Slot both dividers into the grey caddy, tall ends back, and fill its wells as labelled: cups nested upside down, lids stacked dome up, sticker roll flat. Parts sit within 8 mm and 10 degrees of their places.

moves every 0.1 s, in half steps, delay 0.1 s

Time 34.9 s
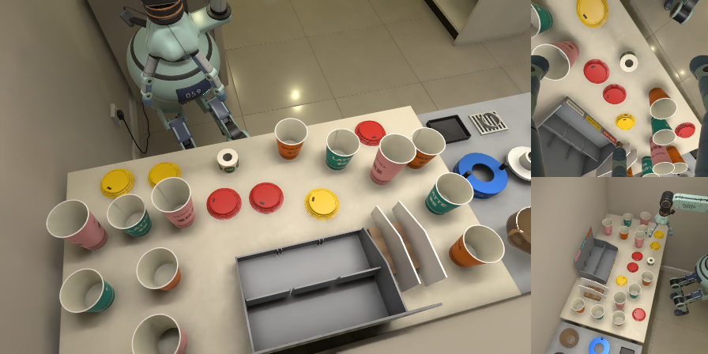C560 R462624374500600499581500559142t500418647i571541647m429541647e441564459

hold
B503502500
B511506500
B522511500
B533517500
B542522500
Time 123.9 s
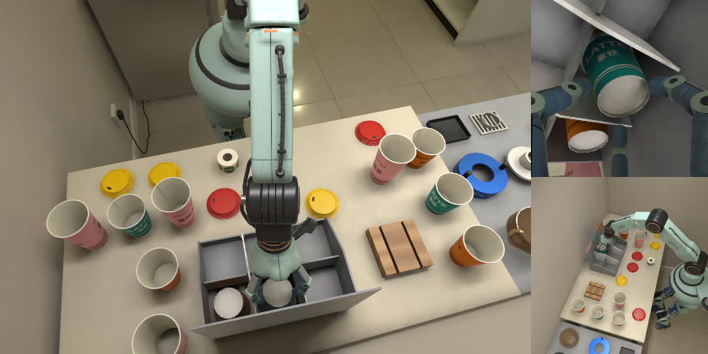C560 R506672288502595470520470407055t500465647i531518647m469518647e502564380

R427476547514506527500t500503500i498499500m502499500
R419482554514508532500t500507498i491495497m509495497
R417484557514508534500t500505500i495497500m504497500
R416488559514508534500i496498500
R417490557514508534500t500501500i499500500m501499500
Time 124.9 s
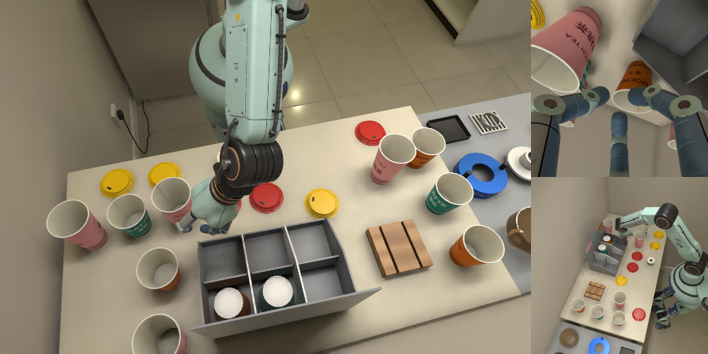C560 R463663318448585496514503401027t500478647i518511646m481511646e498555389

R457496533507504520500
R478498517504504512500
R491500507
hold
hold
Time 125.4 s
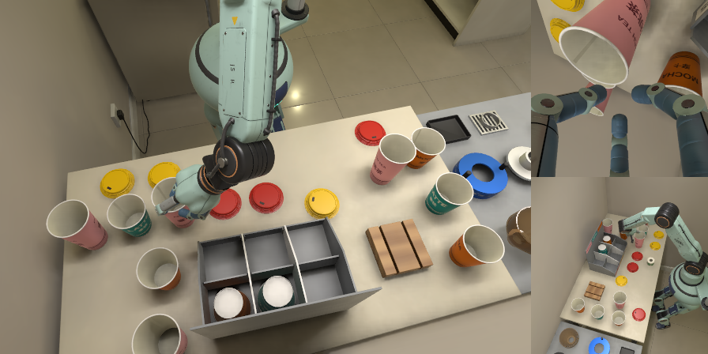C560 R454662324438578501510509401030t500477647i520511646m480512646e498555388

R493524500
R484548500t500505500i497498500m504498500
R481556500
R484548500t500505500i496498500m504498500
R491528499t500505500i496498500m504498500
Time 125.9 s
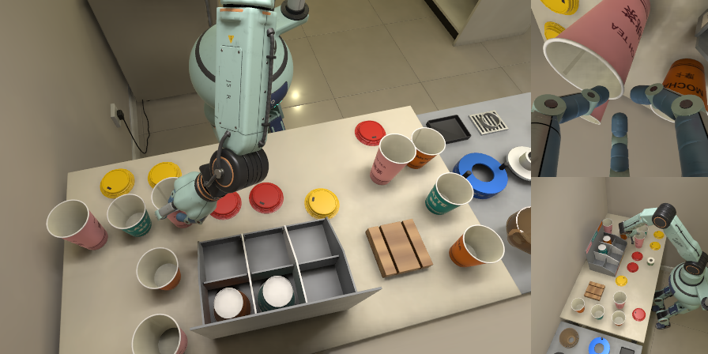C560 R451672324438578502509510401023t500481647i517510646m483510646e496561383

Rt500505500i496498500m504498500
Rt500505500i496498500m504497500
Rt500505500i496498500m504497500
Rt500505500i496498500m504497500
Rt500505500i496498500m504498500
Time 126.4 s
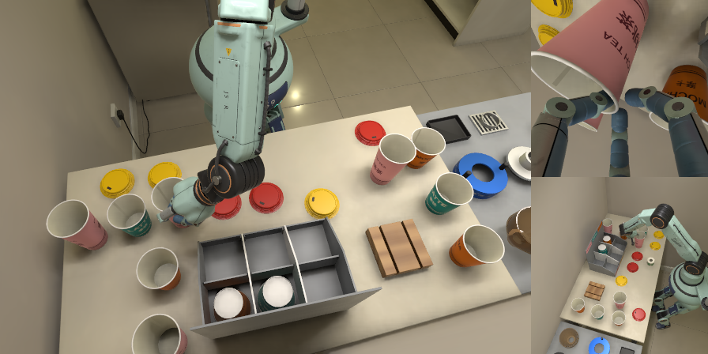C560 R451674324438578501510509401010t500489647i512507646m488507647e496561382

Rt500505500i496498500m504497500
Rt500500499i496497500m505497500
Ri500499500m505497500
Rt500504498i498498498m503498498
Rt500509497i493496496m506496495
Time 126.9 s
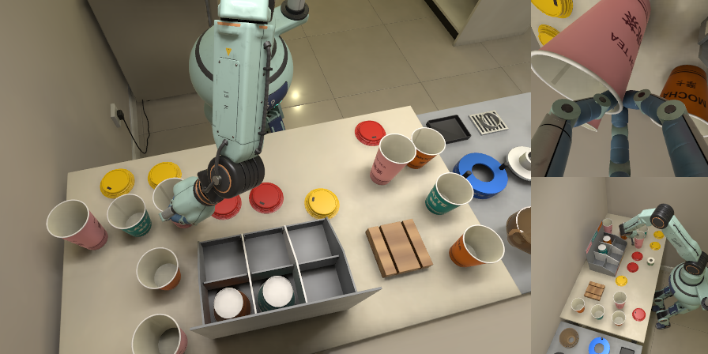C560 R451674324438578501510509401003t500490647i509505647m493504648e496561382

Rt500512495i489493493m510493492
R499496502t500511495i488492493m511492492
R502478504499498497500
R506460506502498492500
R515460514506498485500
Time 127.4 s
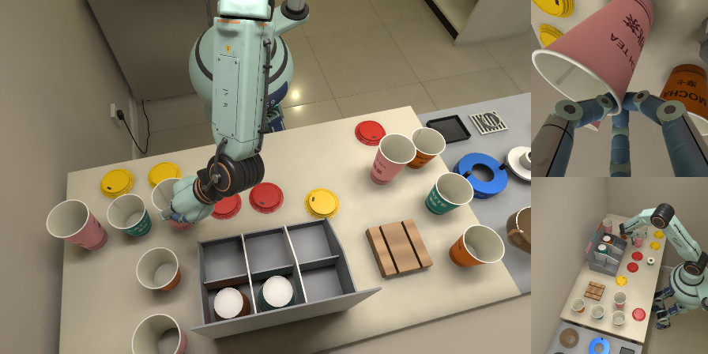C560 R451669324440580501511509401000t500493647i506505646m494505646e496558385

R524472522511498478500
R532482528513498470500
R538486534513496466500
R540492538513496463500
R543498537513496463500
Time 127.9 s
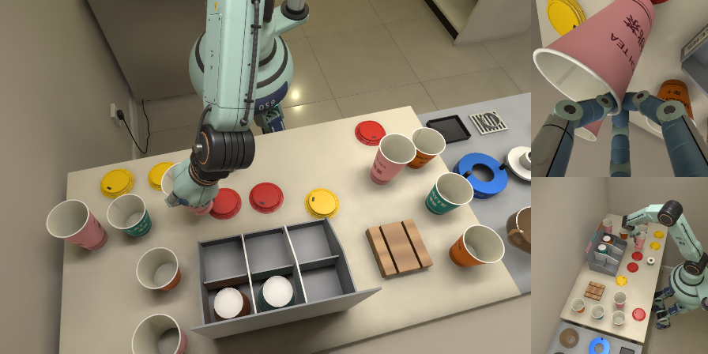C560 R459664331459591507517515403000t500493647i506505646m494505646e494551394

R543504537513496463500
R543512537513496463500
R545518538511496462500
R544524540511496462500t500511494i490493493
R544528540511496462500
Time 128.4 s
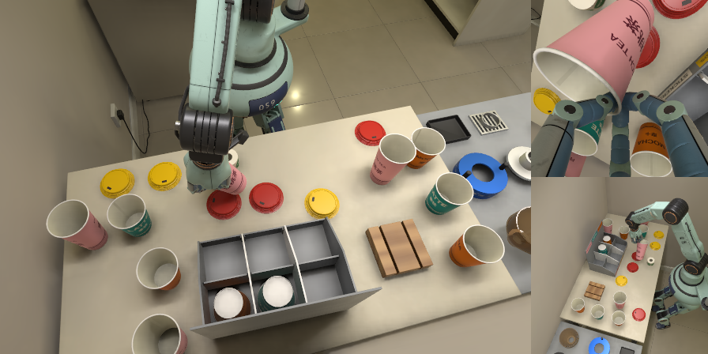C560 R472667342491598516527518405000t500493647i506505646m494505646e492549396

R545530538511496462500m509493493
R544530540511496462500
R544532540509496461500
R544534540509496461500
R544534540508496463500
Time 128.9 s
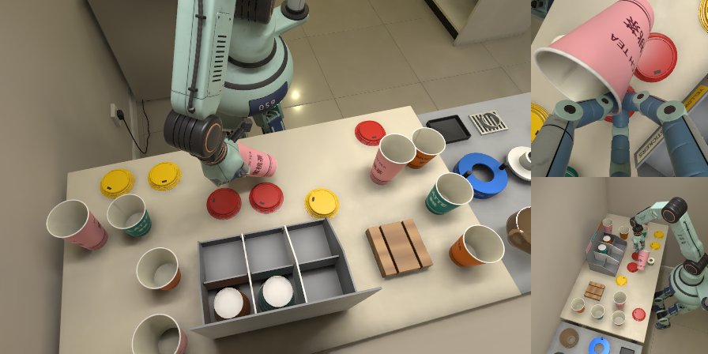C560 R485675353524594524536515408000t500493646i506505646m494505646e488552392

R543536542508496463500m509493495
R541536541506496462500
R539536540506496462500
R537536536505496464500
R529540529504498470500
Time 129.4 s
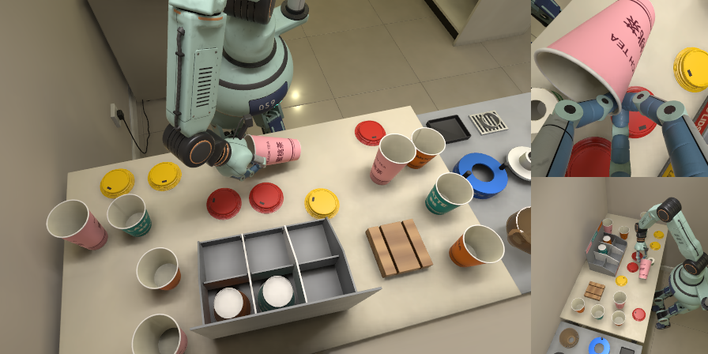C560 R499686364555577532545505411000t500493646i506505646m494505646e482561383

R520542521504500477500
R511542513504500486500
R504540505501500494500t499509496i493495496m507495496
R501524503t500503499i498498499m502498499
Rt500499500i501500500m499500500
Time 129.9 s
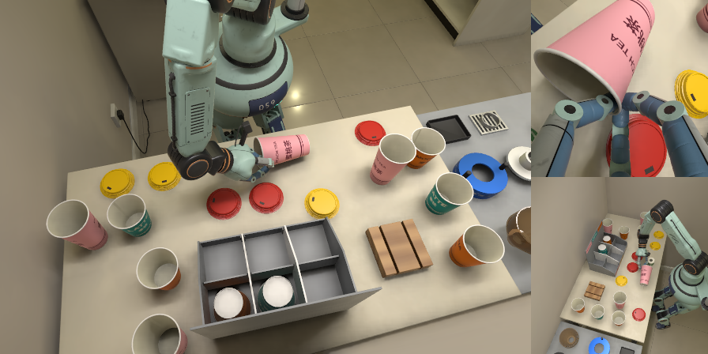C560 R502695368564569534546502411000t500493647i506506646m494505646e478571375

R500500500t500497500i503501500m497501500
Rt500495499i504502499m495502499
Rt500487499i509505500m490505500
Ri509504500m491504500
Rt500493500i507503501m493503501
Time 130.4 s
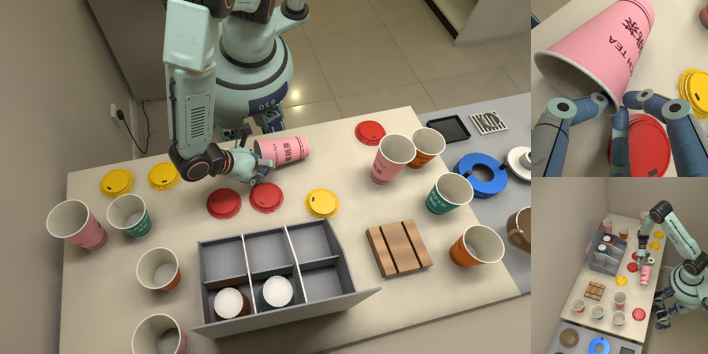C560 R502696368563570534545502411016t500483646i513509646m487509646e478571375

hold
hold
hold
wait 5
R481490493
R463482485499496502500t500494500i506503500m494503500
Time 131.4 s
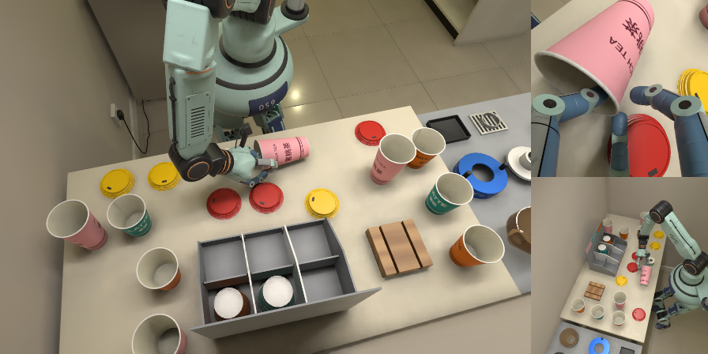C560 R501695367563570534545502411025t500479646i518511646m482510647e478571375

R468478483499490506500t500482500i516509500m484509500
R485476486499484513500t500474500i524513500m476514500
R498474487499476521500
R503472490499472525500t500489500
R509472493499472525500
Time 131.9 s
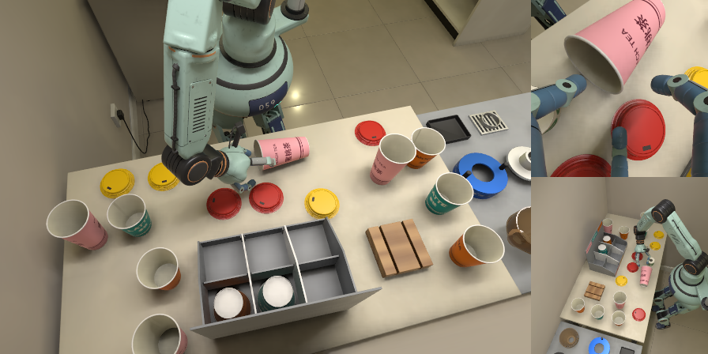C560 R496687364544579543561510421080t500452647i541524647m458524647e483565379

R511472497499472525500
R516476500499472525500
R520478502499472525500
R524482507499472525500
R526484511500470523500
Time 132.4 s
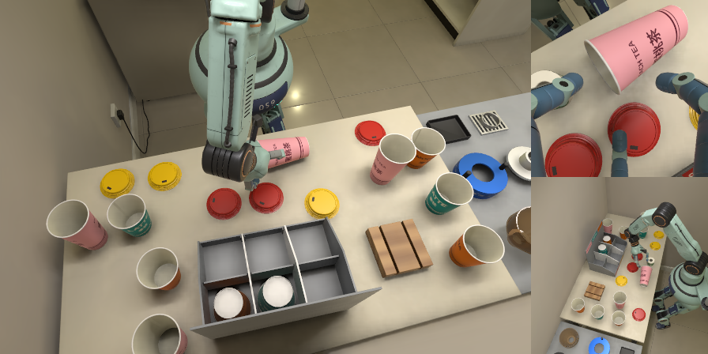C560 R500682364515586550574524437082t500451647i542524646m458525647e497558385

R531488514500472523500
R536490514499472525500
R536492517499472525500
R537494520499472525500
R539496521497472524500
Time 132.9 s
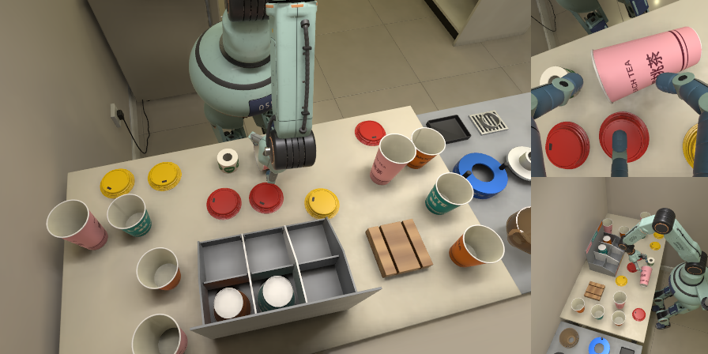C560 R508679368482585549581541458082t500451647i542524646m458525647e511556390

R539498524497470524500
R538500525497472524500
R538500525497472524500
R538500525497472524500
R538502525496472523500
